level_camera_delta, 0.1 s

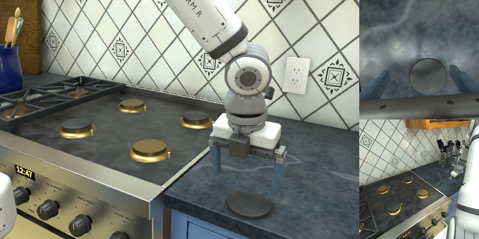R 136 320 546, 12 98 18, 86 -1 -50, 109. Camera 369, 1 35 94, 100 -3 0

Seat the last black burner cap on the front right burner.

R499499468500500500501
